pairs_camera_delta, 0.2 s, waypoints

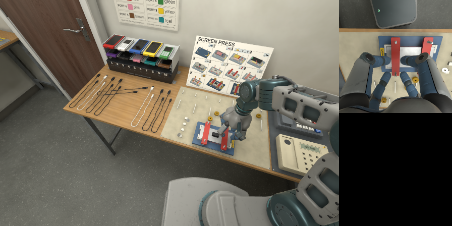R 274 85 691, -1 60 80, -45 -71 54, 40, tips 0 -30 157, 30 0 158, 0 30 158, -30 0 157. Base. Camera 690, 0 -60 -80

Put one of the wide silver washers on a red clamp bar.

position x=+2 y=-3 z=+0 rotation rx=-0.1 ry=+0.0 rz=+0.1 grip=+1 thumb thumb_x=+0 thumb_y=+0 thumb_z=+0 index index_x=+0 index_y=+0 index_z=+0 middle middle_x=+0 middle_y=+0 middle_z=+0 ring ring_x=+0 ring_y=+0 ring_z=+0 | base forward=+0 left=+0 turn_left=+0.0
